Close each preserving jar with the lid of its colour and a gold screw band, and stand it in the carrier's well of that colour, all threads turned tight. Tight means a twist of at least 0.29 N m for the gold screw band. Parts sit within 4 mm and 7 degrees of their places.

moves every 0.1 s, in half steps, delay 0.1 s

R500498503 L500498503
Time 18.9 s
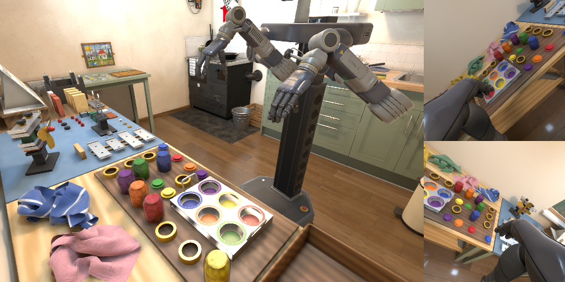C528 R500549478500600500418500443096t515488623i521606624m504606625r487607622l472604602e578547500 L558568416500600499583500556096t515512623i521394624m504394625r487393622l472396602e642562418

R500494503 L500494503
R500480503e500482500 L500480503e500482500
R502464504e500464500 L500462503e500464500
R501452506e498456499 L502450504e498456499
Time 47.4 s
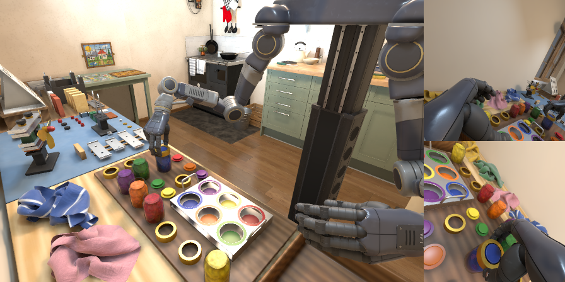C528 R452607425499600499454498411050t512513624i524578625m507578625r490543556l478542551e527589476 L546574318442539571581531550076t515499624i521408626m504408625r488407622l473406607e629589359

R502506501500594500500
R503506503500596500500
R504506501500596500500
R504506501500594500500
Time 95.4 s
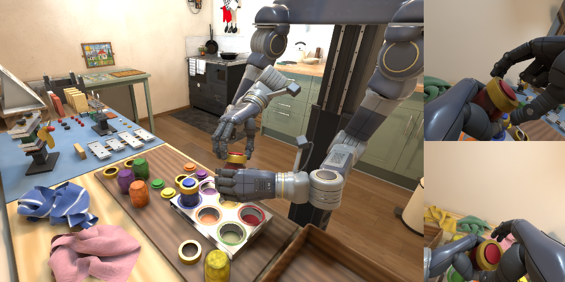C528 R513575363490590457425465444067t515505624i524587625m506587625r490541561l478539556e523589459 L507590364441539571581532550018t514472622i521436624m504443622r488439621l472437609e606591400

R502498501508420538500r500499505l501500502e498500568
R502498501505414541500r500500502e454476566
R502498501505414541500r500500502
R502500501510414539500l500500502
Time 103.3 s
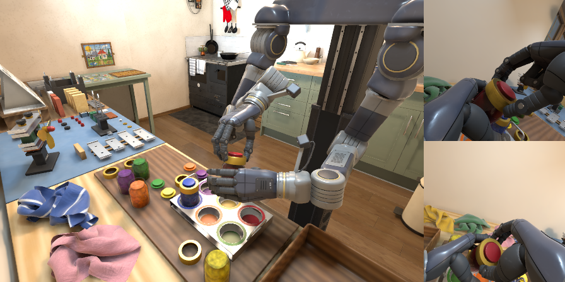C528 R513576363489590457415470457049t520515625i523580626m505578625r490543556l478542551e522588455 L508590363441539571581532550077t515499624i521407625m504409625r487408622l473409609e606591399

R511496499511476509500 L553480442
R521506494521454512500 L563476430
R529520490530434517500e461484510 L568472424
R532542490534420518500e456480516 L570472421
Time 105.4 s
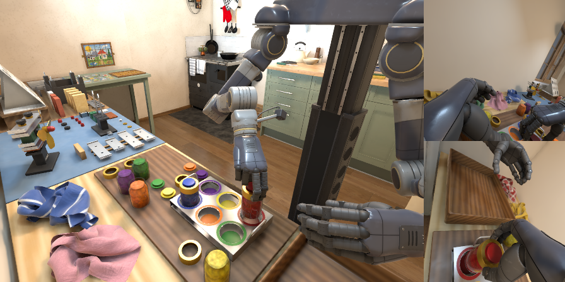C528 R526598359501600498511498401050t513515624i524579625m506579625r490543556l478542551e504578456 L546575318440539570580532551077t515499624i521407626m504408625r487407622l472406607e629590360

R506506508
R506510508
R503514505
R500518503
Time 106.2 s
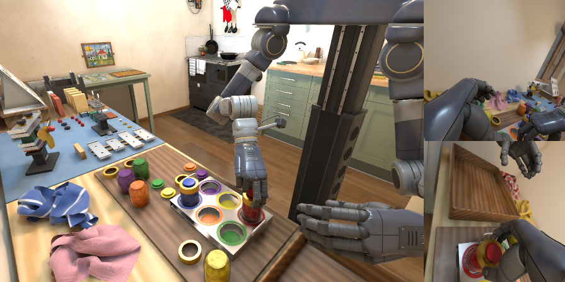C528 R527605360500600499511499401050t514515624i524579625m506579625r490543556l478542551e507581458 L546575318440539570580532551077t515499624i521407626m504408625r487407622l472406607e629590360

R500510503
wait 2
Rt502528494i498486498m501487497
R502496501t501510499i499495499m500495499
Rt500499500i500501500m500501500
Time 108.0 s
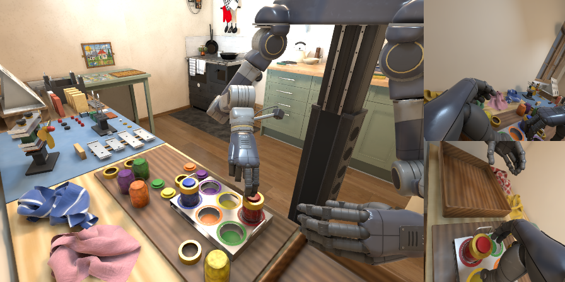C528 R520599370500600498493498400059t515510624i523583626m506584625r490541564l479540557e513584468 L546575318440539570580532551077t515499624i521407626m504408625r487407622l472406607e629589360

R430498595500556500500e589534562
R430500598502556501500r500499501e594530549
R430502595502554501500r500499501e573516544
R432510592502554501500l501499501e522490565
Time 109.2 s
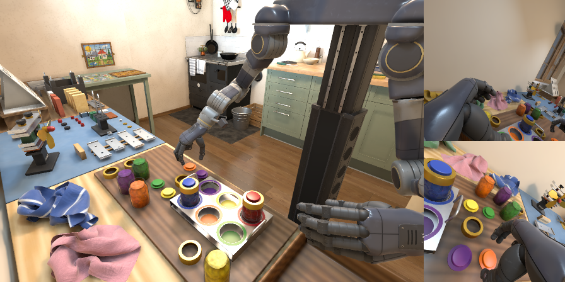C528 R478619426499600499406498466058t515510624i523583626m506583625r490540566l479539560e527572511 L546574318440539570580532551077t515499624i521407626m504408625r487407622l472406607e629589360

R496502507
hold
hold
hold
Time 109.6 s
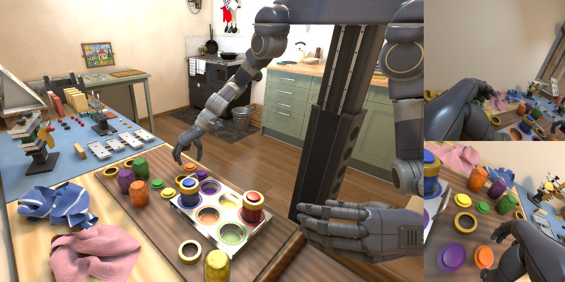C528 R476620428499600499405498469058t515510624i523583626m506583625r490540566l479539560e526571512 L546574318440539570580532551077t515499624i521407626m504408625r487407622l472406607e629589360

hold
R501500498
hold
hold
R502512501502500501500e486492501
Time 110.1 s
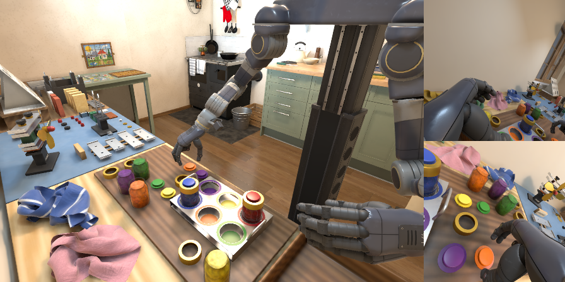C528 R476620427499600499405498469058t515510624i523583626m506583625r490540566l479539560e526571512 L546574318440539570580532551077t515499624i521407626m504408625r487407622l472406607e629589360

R502524501e476484504
R500528503e485490503
R502526501e498500499
R500518503
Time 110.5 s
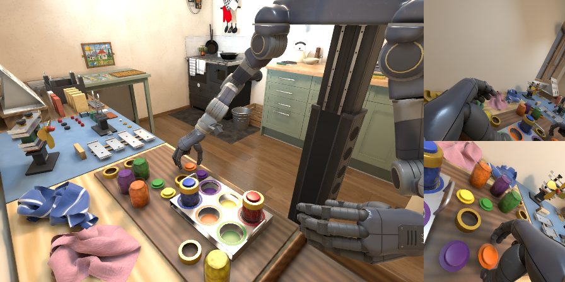C528 R476626427498600500405498469058t515510624i523583626m506583625r490540566l479539560e523569512 L546575318440539570580532551077t515499624i521407626m504408625r487407622l472406607e629589360

R502512501t500504500i500496500m500496500
Rt500510500i500490500m500495500
R502504501i500495500m500495500
Rt501505500i500495500m500495500
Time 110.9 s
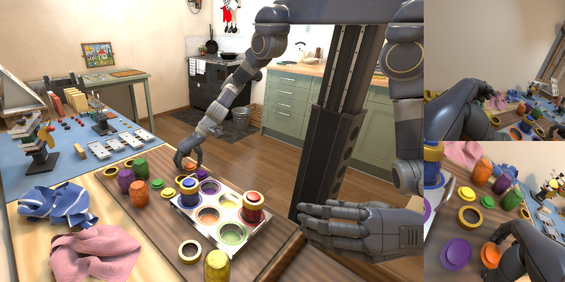C528 R476627427498600500405498469051t514512625i523577626m506580625r490540566l479539560e524570512 L547574318440539570580532551077t515499624i521407626m504408625r487407622l472406607e629589360

Rt501504500i500497500m500495500
Rt501504500m500495500
Rt501501500i500499500m500499500
Rt501506499i500498499m500499499r500500499l500500499
Rt501510499i500496499m500497499r500500497l500500497
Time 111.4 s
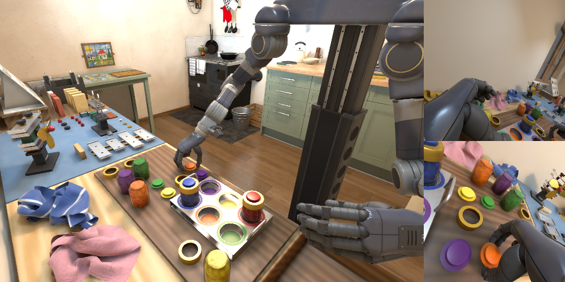C528 R476627427499600500405499469047t515513625i523574626m506575626r490540566l479539560e523570512 L546575318440539570580532551077t515499624i521407626m504408625r487407622l472406607e629589360

R503494503t501511499m500496499l501500497
R500478500t501512499i500496500m500496499r500500497
R490452490t501511499i499494500m500495499r500500497l501501497 L502498501
R482430475499502502500i499494499r500500497
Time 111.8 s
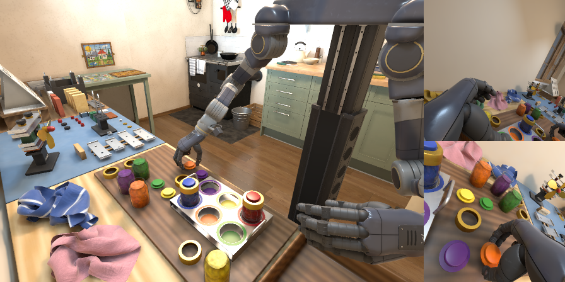C528 R476624427499600500405499469044t515515624i524574625m506575625r490540563l479539557e523569512 L546574318440539570580532551077t515499624i521407626m504408625r487407622l472406607e629589360

R464416450500504500500r500500497e442512445
R447412426500504500500r500500497l500500498e412508415
R435420408500506500500e396492397
R427432399502506501500r500501497l500500498e397472389
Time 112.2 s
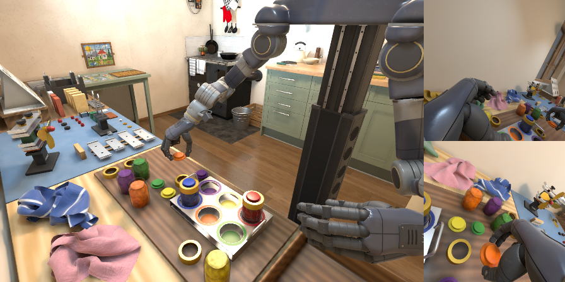C528 R464604412499600500404499473044t515515624i524574625m506574625r491540559l479540553e505570495 L546574318440539570580532551077t515499624i521407626m504408625r487407622l472406607e629590360

R427450394499506502500e411460391
R430470396497506503500e430460396
R434486404497506503500r499501499l500501499e449462404
R439494417
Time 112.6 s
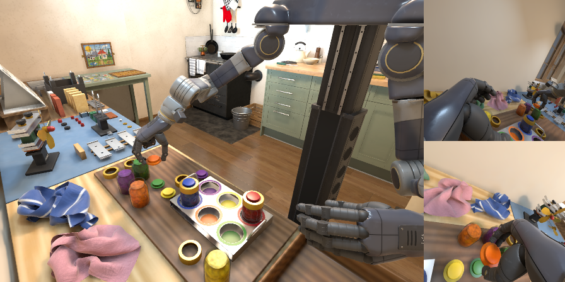C528 R448597389499600501403499477044t515515624i524574625m506574625r490541557l479540552e488561471 L546574318440539570580532551077t515499624i521407626m504408625r487407622l472406607e629590360

R454498439499504502500
R472498464r500501499l500501499
R486498486
hold
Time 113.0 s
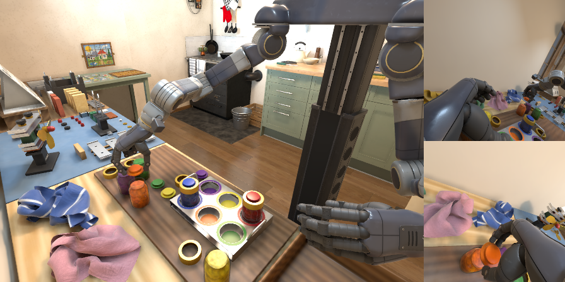C528 R441597379499600501402499479044t515515624i524574625m506574625r490542556l478541551e486558462 L546575318440539570580532551077t515499624i521407626m504408625r487407622l472406607e629589360

hold
R500500503499500502500
R502502501
R503516503499500502500
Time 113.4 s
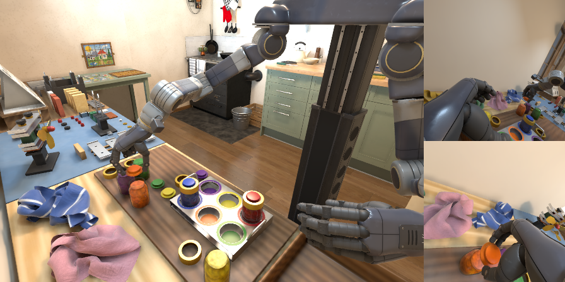C528 R441597379498600500402498479044t515515624i524574625m506574625r490542556l478542551e486558462 L546574318440539570580532551077t515499624i521407626m504408625r487407622l472406607e629589360

R503530503
R503536503
R502530501
R502524501e502504501
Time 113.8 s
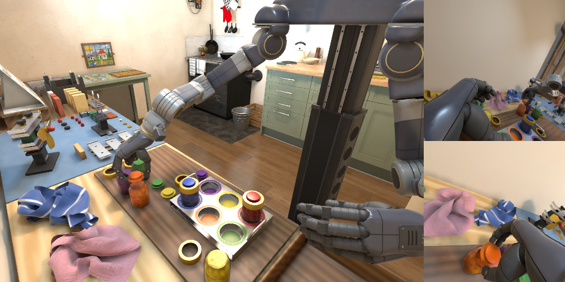C528 R441604379498600500402498479044t515515624i524574625m506574625r490542556l478542551e488561462 L546574318440539570580532551077t515499624i521407626m504408625r487407622l472406607e629589360

R502516501
R500510503
R502506501
R502502501
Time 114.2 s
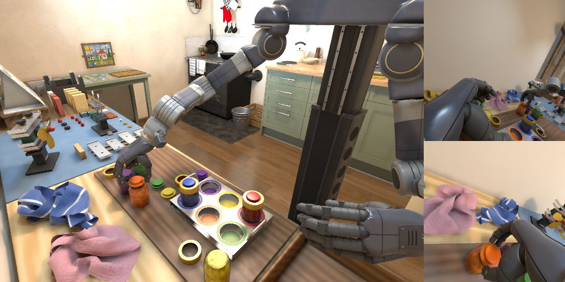C528 R441607379498600500402498479044t515515624i524574625m506574625r490542556l478542551e488561462 L546574318440539570580532551077t515499624i521407626m504408625r487407622l472406607e629590360

hold
hold
Rt500506500i500497500m500498500
R502498501t500499500i500499500m500499500
R502496501t500498500i500501500m500501500
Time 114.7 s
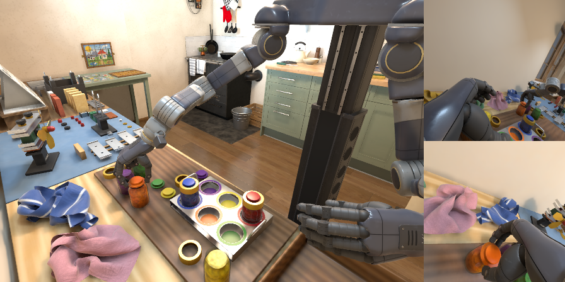C528 R441607379498600500402498479044t515515624i524574625m506574625r490542556l478542551e488561462 L546574318440539570580532551077t515499624i521407626m504408625r487407622l472406607e629590360

R502494501t500497500i500503500m500503500
R502486501t500497500i500504500m500504500
R505476504498500499500t501500500i500501500m500500499
R513464513t500493500i500509500m500509500r500498503l500499501
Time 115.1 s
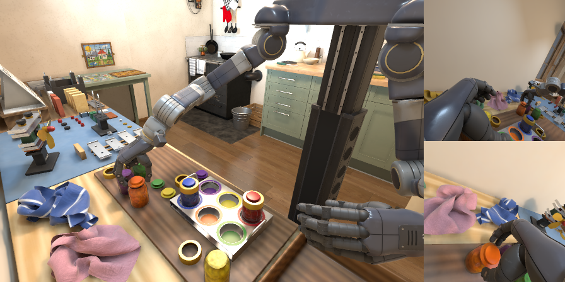C528 R441605379498600499402498479051t515512625i524577626m506578626r490542556l478542551e487561462 L546574318440539570580532551077t515499624i521407626m504408625r487407622l472406607e629590360

R525460523i500511500m500510500r500498506l500498505
R550478543m500510500r500499505l500499504e510510539
R573506562r500500503l500500505e527530558
R587536577r500500502l501499504e550548572
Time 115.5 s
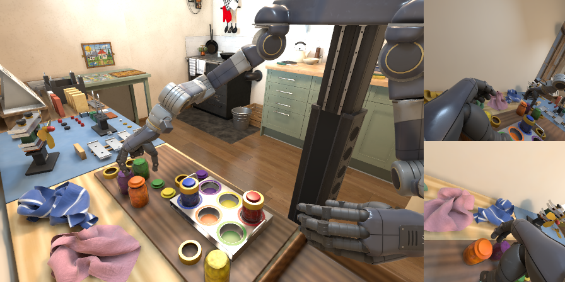C528 R447599384498600499402498479066t515506625i524587626m506587625r490540561l478540554e488562468 L546574318440539570580532551077t515499624i521407626m504408625r487407622l472406607e629589360

R595560580501502498500r500500502l501499504e567558576
R585572570r500500502e574552568
R568572556r500500502e570540557
R546556535r500500502l500500501e548524536
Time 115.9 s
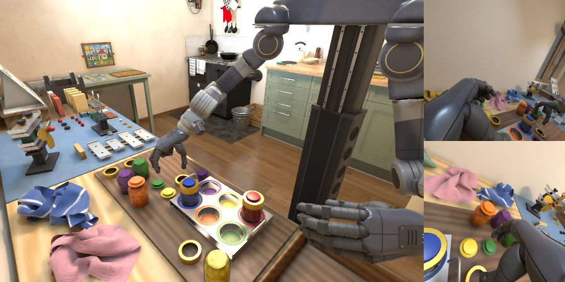C528 R468613402498600499402498480068t515505625i524588626m506588625r490540564l479539559e506575487 L546574318440539570580532551077t515499624i521407626m504408625r487407622l472406607e629589360

R524534517r500500502
R508516506
hold
hold
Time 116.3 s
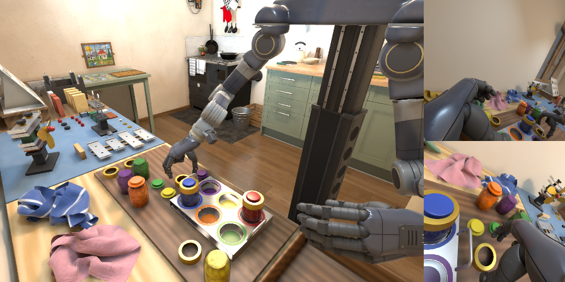C528 R472619405498600499402498480068t515505625i524588626m506588625r490540566l479539560e509577489 L546574318440539570580532551077t515499624i521407626m504408625r487407622l472406607e629590360

hold
hold
hold
R502510501
R503522503500500503500
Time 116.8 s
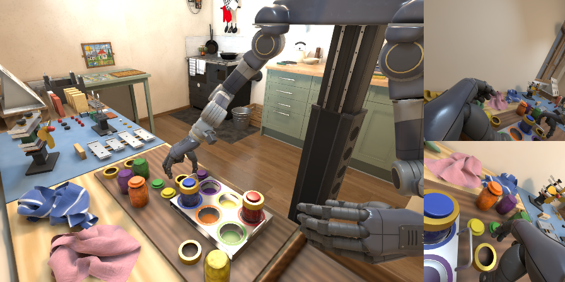C528 R472620405499600499402499480068t515505625i524588626m506588625r490540566l479539560e509576489 L546574318440539570580532551077t515499624i521407626m504408625r487407622l472406607e629590360

R503526503
R502524501
R502518501
R502512501t500503500i500496500m500496500
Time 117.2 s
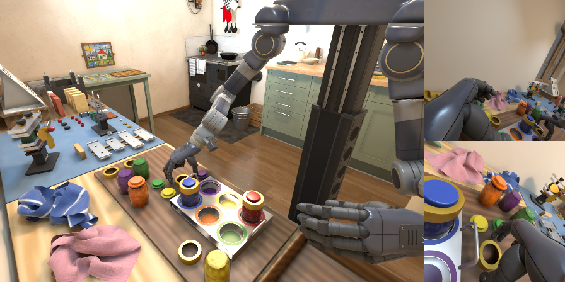C528 R473625405498600500402498480068t515505625i524588626m506588625r490540566l479539560e511578489 L546574318440539570580532551077t515499624i521407626m504408625r487407622l472406607e629590360

R500506503t500511500i500489500m500488500
R500502503i500489500m500488500
Rt500510500i500489500m500488500
Rt501504500i499498500m500498500
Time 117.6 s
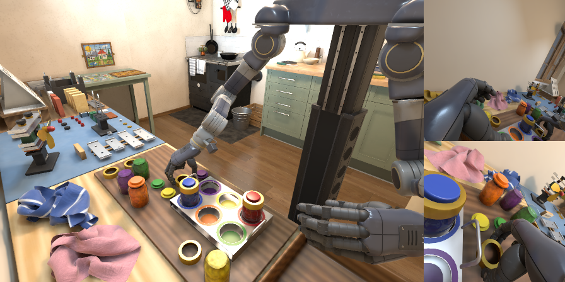C528 R472627405497600500402497480053t514511625i524579626m506579626r490540566l479539560e511578490 L546574318440539570580532551077t515499624i521407626m504408625r487407622l472406607e629590360

Rt502518498i499493499m500494498r500500498l500500498
Rt503532493i498487497m499488496r500500497l501500497
Rt503535491i499484497m499485495
Rt502536491i498481496m500482495r500500497l501501497
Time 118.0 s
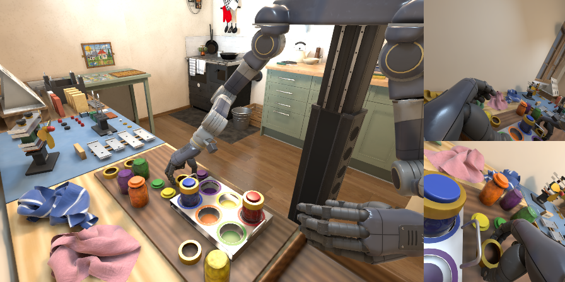C528 R472627405498600500402498480050t515514625i524579625m506579625r490540563l479539558e511578490 L546574318440539570580532551077t515499624i521407626m504408625r487407622l472406607e629590360

Ri498480496m500481495r500500497
R502498501l500500498
R500490500m500482495r500500497l500500498
R498476499500498500500
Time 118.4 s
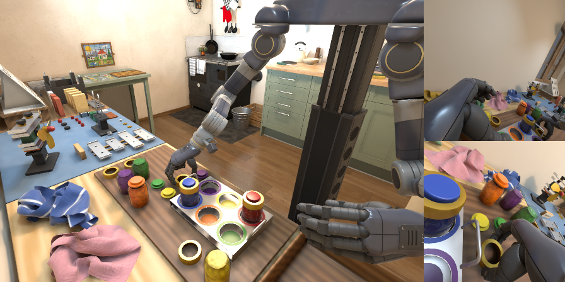C528 R472626405498600500402497480050t515514625i524578625m506578625r490540560l479540555e511578489 L546574318440539570580532551077t515499624i521407626m504408625r487407622l472406607e629590360

R489456491500488500500r500501497l500501498e473480501
R478438482501476498500e455466502
R461426468501460498500e437448498
R449420455501446496500r499501499l500501498e426432496
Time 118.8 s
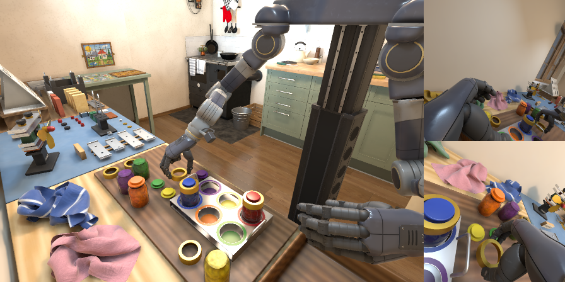C528 R467613401498600500407498462050t515514625i524578625m506578625r490541557l479541553e502571489 L546574318440539570580532551077t515499624i521407626m504408625r487407622l472406607e629589360

R441422449502438494500e422420488
R438432446505434494500e427416476
R436450445506434492500r500501499e436422458
R438470444506436492500e447434441
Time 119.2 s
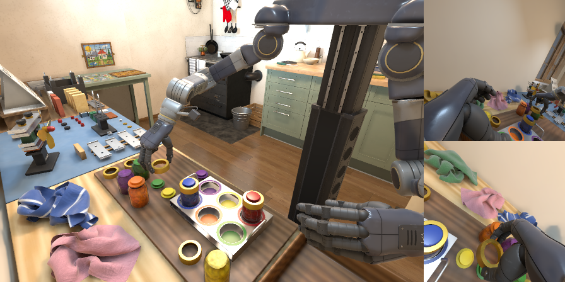C528 R455600391502600504432504427050t515514625i524578625m506578625r490542557l478541551e489557486 L546574318440539570580532551077t515499624i521407626m504408625r487407622l472406607e629590360

R442486447508442494500
R449494455509448495500
R464498468508462496500
R481500482506476499500
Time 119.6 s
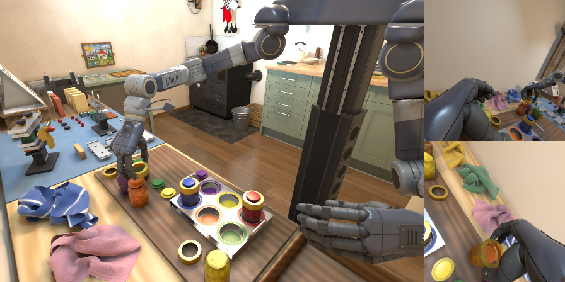C528 R443597380504599512468513406050t515514625i524578625m506578625r490542556l478541551e480545471 L546574318440539570580532551077t515499624i521407626m504408625r487407622l472406607e629590360

R494500495
R499498502
hold
R500500503
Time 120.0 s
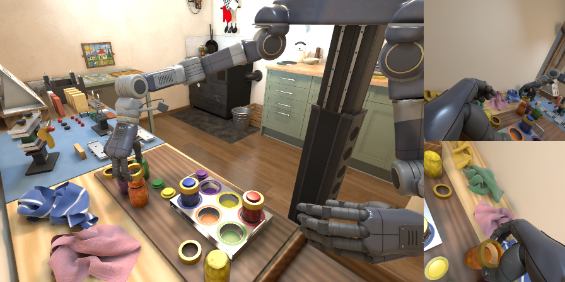C528 R441597378503599515475515404050t515514625i524578625m506578625r490542556l478541551e479544465 L546574318440539570580532551077t515499624i521407626m504408625r487407622l472406607e629590360

hold
hold
R503500503
R502500504
hold
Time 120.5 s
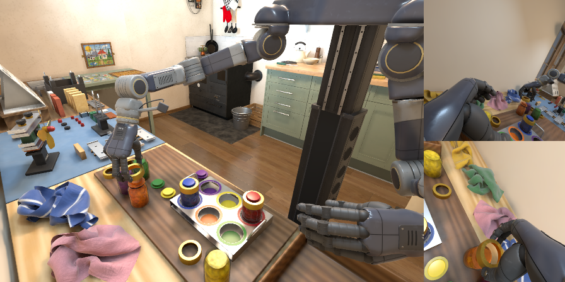C528 R441597378503599515474515405050t515514625i524578625m506578625r490542556l478541551e479544466 L546574318440539570580532551077t515499624i521407626m504408625r487407622l472406607e629590360

hold
hold
R500510500
R501522498
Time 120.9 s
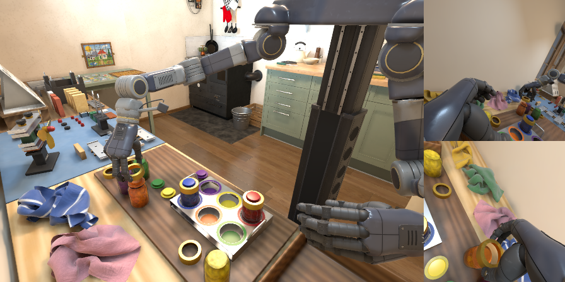C528 R441598378503599514474515405050t515514625i524578625m506578625r490542556l478541551e479544465 L546574318440539570580532551077t515499624i521407626m504408625r487407622l472406607e629590360

R503524500
R502522501
R502520501
R502516501
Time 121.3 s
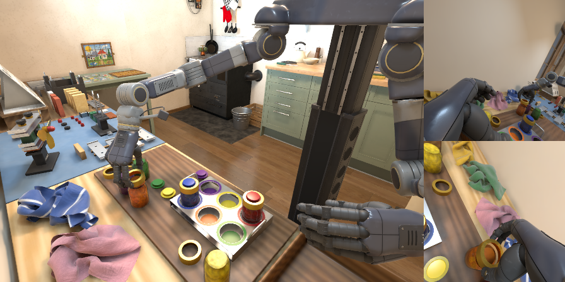C528 R441604378503599515474515405050t515514625i524578625m506578625r490542556l478541551e480547465 L546574318440539570580532551077t515499624i521407626m504408625r487407622l472406607e629590360

R502510507
R505504512498500499500
R505502512492500501500
R504502508483500504500e510518532
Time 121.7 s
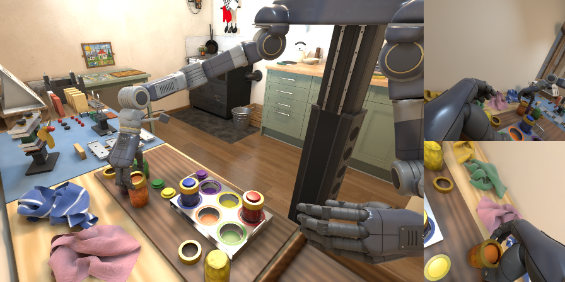C528 R441605379503599512474512404050t514514625i524578625m506578625r490542556l478541551e481549467 L546574318440539570580532551077t515499624i521407626m504408625r487407622l472406607e629590360

R502502507479500506500e515524535
R502504507479500506500
R503506503487500503500
R501506498
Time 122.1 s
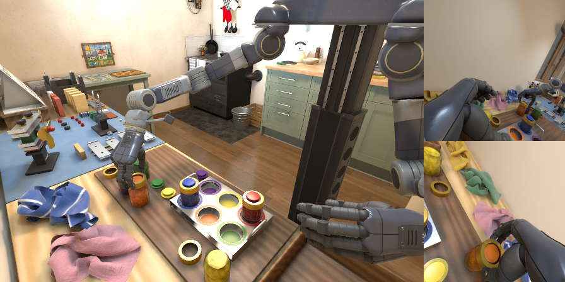C528 R442607380500600499474499403050t514513625i524578625m506578625r490542556l478541551e484554474 L546574318440539570580532551077t515499624i521407626m504408625r487407622l472406607e629590360

R501504498
hold
hold
R502502501500502500500
R502504501500506500500
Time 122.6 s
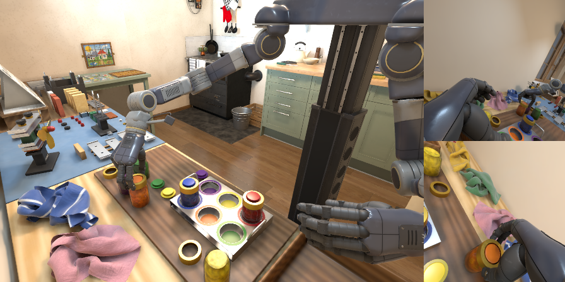C528 R442607380500600499474498403050t514513625i524578625m506578625r490542556l478541551e484555474 L546574318440539570580532551077t515499624i521407626m504408625r487407622l472406607e629589360

R502506501500526500500
R502506501500558500500
R502506501500578500500
R502506501500584500500
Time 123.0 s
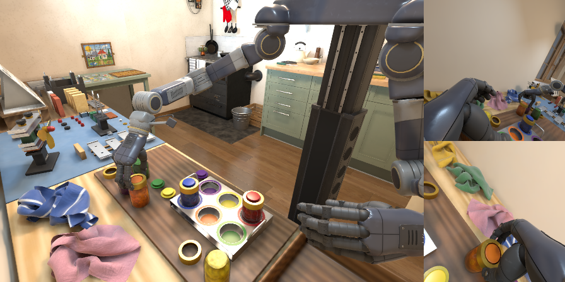C528 R442607380499600499447498415050t514513625i524578625m506578625r490542556l478541551e486556475 L547574318440539570580532551077t515499624i521407626m504408625r487407622l472406607e629589360

R502508501500586500500
R500506503500586500500
R500506503500586500500
R499508502500586500500
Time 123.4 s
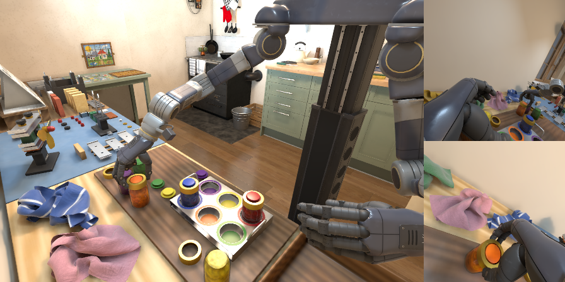C528 R441607380499600499407498464050t513513625i524578625m506578625r490542556l478541551e488561465 L547574318440539570580532551077t515499624i521407626m504408625r487407622l472406607e629589360

R500506503500586500500
R500506503500588500500
R500506503503588500500
R500506503503586500500
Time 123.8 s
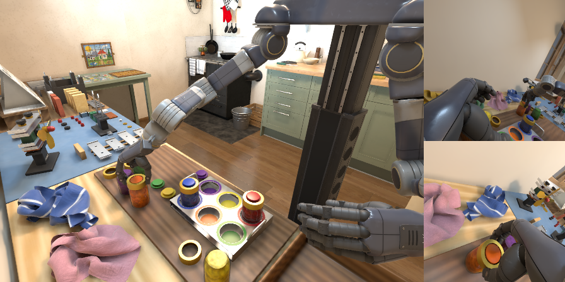C528 R441607380498600499404499527050t512513624i524577625m506578625r490542556l478541551e489560446 L547574318440539570580532551077t515499624i521407626m504408625r487407622l472406607e629589360

R500506503500586500500t506536491i497483497r500501500
R502506504500586500500
R503506503500566500500
R503506503500532500500
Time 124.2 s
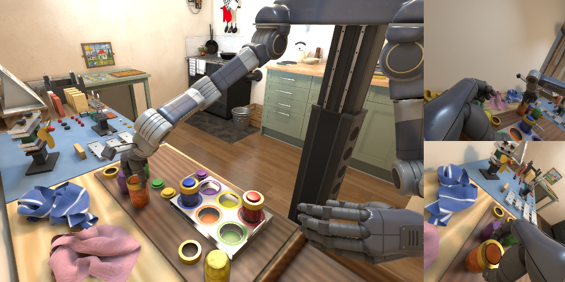C528 R441607380499600501438499578050t513513624i524578625m506578625r490543556l478541551e494553427 L547574318440539570580532551077t515499624i521407626m504408625r487407622l472406607e629589360

R503506503500510500500
hold
hold
R503496503
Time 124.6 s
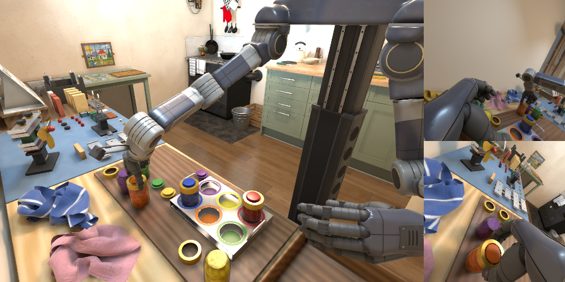C528 R441607380499600501445498583050t514513624i524578625m506578625r490543556l478541551e494552426 L547574318440539570580532551077t515499624i521407626m504408625r487407622l472406607e629590360

R504484501501496498500t506536490i498482497
R513464497500482500500
R526446493499468502500e481508539
R546438488500448500500e479512550
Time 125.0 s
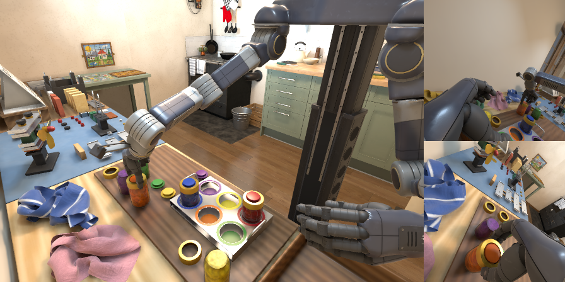C528 R443603379499600501437498578050t517514624i524579626m506578625r490543556l478541551e492554431 L546575318440539570580532551077t515499624i521407626m504408625r487407622l472406607e629590360

R561432483500430500500t501535491i498480496e481514554
R567430478500420500500e481506554
R570432477500414500500e482500550
R572434476500414500500e483496543
